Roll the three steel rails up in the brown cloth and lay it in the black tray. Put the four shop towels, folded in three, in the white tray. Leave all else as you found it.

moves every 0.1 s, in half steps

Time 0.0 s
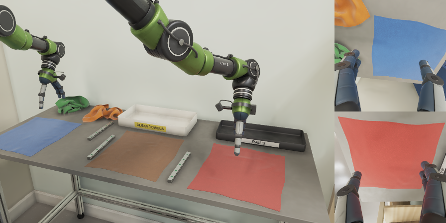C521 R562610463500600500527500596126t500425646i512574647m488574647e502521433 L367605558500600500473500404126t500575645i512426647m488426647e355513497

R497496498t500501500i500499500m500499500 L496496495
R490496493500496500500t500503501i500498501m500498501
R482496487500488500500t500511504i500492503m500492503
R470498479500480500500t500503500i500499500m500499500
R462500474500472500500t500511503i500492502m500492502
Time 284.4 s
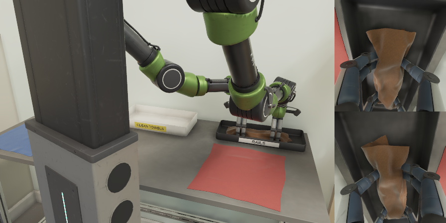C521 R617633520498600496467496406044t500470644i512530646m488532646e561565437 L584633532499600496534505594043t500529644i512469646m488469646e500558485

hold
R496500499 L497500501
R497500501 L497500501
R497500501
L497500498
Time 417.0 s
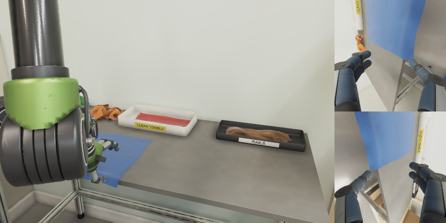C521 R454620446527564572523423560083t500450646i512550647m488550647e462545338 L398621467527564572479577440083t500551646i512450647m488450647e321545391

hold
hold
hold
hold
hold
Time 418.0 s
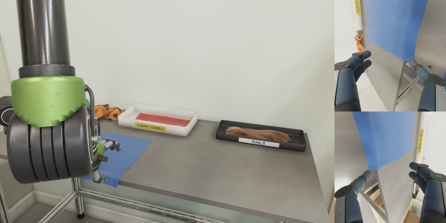C521 R455621447527564572523423560083t500450646i512550647m488550647e462545338 L399622467526564572478577440083t500550646i512450647m488450647e321545391

R496534488507500497500t500500499i500500499m500500499 L494532488507500497500t500499500i500501500m500501500
R496538488507500497500t500505500i500496500m500496500 L494538488507500497500t500495500i500505500m500505500
R498540489507498497500t500501500 L495538489507500497500t500499500i500503500m500503500
R500538490507498497500t500504500m500497500 L496538492507500497500t500496500
R500538493507498497500t500509499i500493500m500494500 L497538493507500497500t500498500i500503500m500502500
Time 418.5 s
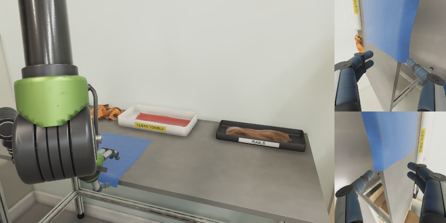C521 R455628445527561575521421557074t500454646i512545647m488546647e464545338 L398628466527560575480580443073t500545646i512455647m488455647e320545392

R499536494507500497500t500500499i500499500m500500499 L497536493507500497500t500497500m500502500
R498536496507500497500t500504500i500495500m500495500 L498536496507500497500t500492499i500507499m500507499
R499536497509500497500t500501500m500497500 L498534496507502497500t500496500i500505500m500505500
R498536499509500497500t500504500i500498500m500498500 L498536499509500497500t500499500i500501500m500501500
R500538500511500495500t500509499i500495499m500494499 L499538502511500498500t500494500i500505500m500504500
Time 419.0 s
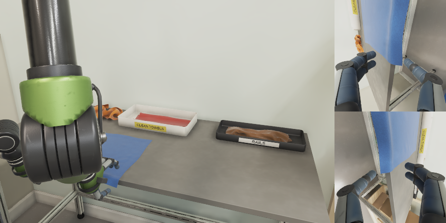C521 R455635444529556578519417553063t500460645i512540647m488541647e465545340 L398635465529556578481583447062t500539646i512461647m488460647e320546395

R501538503511500495500t500501500i500499500m500499500 L501538503512500496500t500498500i500502500m500502500
R501538503512500496500t500505500i500495500m500495500 L501538503512500496500t500493499i500506500m500506500
R501532503512500496500t500500501 L501532503511500495500t500499500i500501500m500501500
R499526504512500496500t500503500i500498500m500498500 L502526504511500495500t500494499i500504499m500504499
R500516507509498497500t500508499i500494499m500494500 L501516506509502497500t500501500i500502500m500503500
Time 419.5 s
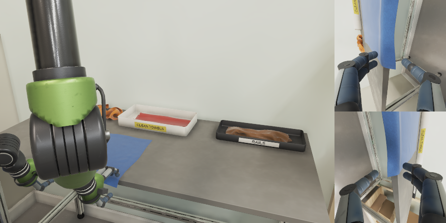C521 R455642445530549582517413546053t500465645i512535647m488536646e466547344 L398642466530549582483587454052t500533645i512465646m488464646e323547398

R502510508509498497500t500502500i500499500m500499500 L502510508508500496500t500496500i500503500m500503500
R505504511t500505500i500495500m500495500 L502504511507500497500t500502501i500501501
R505504513507500497500t500497500i500499500m500499500 L503502514507500497500t500500501m500500501
R505502518507500497500t500497500m500499500 L506502516507500497500t500501500i500501500m500501500
R505500518i500501500 L505502518
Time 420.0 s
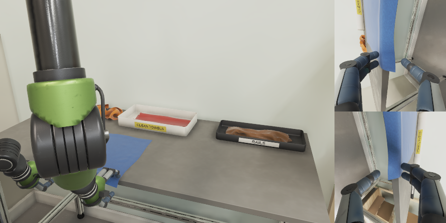C521 R455643448531544584515410541046t500468645i512531646m488532646e465548346 L398643468531544584485590459049t500533646i512467647m488467647e325548398

R504500512504500498500 L505500513504500498500
L502500508503500499500
R501500503
hold
hold
hold
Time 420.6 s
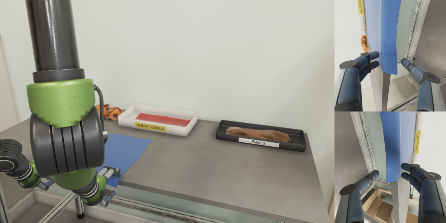C521 R456643449531542585514409540048t500467645i512532646m488532646e464548347 L399643470531542585485591460048t500533645i512468647m488468646e326548398

R498496499t500501500i500499500m500499500 L499496497t500499500i500501500m500501500
R498492496t500505500i500496500m500496500 L499492494t500495499i500504499m500504499
R498490496i500495500m500495500 L497490493t500495500i500505500m500505500
R497490493m500495500 L497490493t500496500
R497490493t500504500i500496500m500495500 L497490493t500496501i500504501m500504501
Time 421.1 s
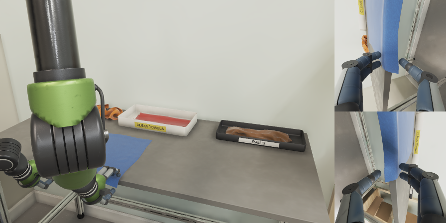C521 R456642449531542585514409540039t500471645i512527646m488527646e464548346 L399642469531542585485591460038t500528645i512472646m488472646e325548398

R497490493t500504500i500496500m500495500 L497492493t500496500i500504500m500504500
R498490496t500504500i500496500m500495500 L497492493t500496500i500505500m500505500
R498490496502502501500t500504500i500496500m500495500 L497492493t500495500i500505500m500505500
Rt500504500i500496500m500495500 L499492494t500495500i500505500m500505500
R499492497t500504500i500496500m500495500 L497492493t500495500i500505500m500505500
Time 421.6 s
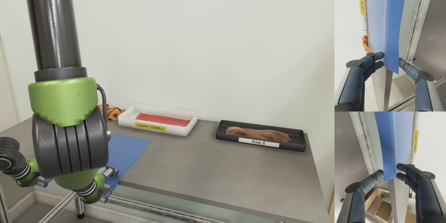C521 R455640448531542585515409539026t500478645i512522646m488520646e466547345 L398640468531542585485591460025t500521645i512479647m488479647e323547398

R499494497500500500500t500504500i500496500m500495500 L497492493t500495500i500505500m500505500
R498494496t500504500i500496500m500495500 Lt500495500i500505500m500505500
R498494496t500504500i500496500m500496500 L499494494t500496500i500505500m500505500
R498494496t500504500i500496500m500495500 L499494494t500498499i500502499m500502499
R498494496t500504500i500496500 L497494493t500493497i500506498m500506498
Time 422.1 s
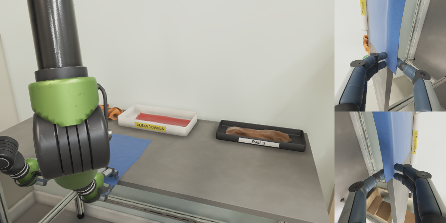C521 R455639447531542585515409539014t500484645i512516646m488513647e466547344 L398639467531542585485591460012t500515645i512486646m488485646e322547398

R499496494t500504500i500496500m500495500 L497494493t500496500i500505500m500505500
R499496494t500504500i500496500m500497500 L497496493t500498501i500503501m500503501
Rt500504500i500496500 Lt500499502i500502501m500502501
Rt500502499i500499499m500498499 L498498496t500498499i500502499m500502499
R498498499t500506498i500495498m500494498 Lt500499500i500501500m500502500
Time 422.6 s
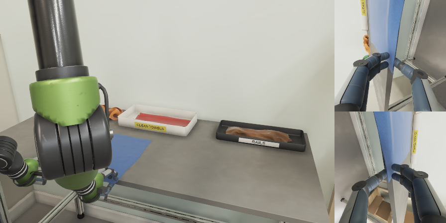C521 R455639447531542585515409540005t500489645i512511646m488510646e467546344 L397639466531542585485591460004t500511645i512490646m488490646e320546398

Rt500511495i500491497m500490496 Lm500501500
Rt500512495i500490497m500489496 Lt500498500i500502500m500501500
Lt500492497i500507498m500506498
R501498498i500493497 L501498498t500487494i500511496m500510496
Rm500491496 Lt500488494i500510496m500510496
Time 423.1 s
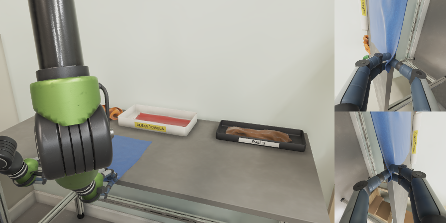C521 R455638447531542585515409540000t500493643i512506645m488505645e467546344 L397638466531542585485591460000t500506643i512494645m488494645e320546398

Rt500510495 Li500509496
Lt500490495
R498500499 L498500499
Rt500509496
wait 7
R500488500 L500488500
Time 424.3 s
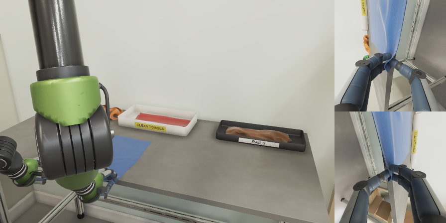C521 R455638446531542585515409539000t500493643i512506645m488505645e467546343 L397638466531542585485591460000t500505643i512494645m488494645e320546398

R500478500500498500500 L502478501
R501466503 L502468504500498500500
R501462503 L503462507
R503456507 L505456511
R503452509497500501500 L507452515
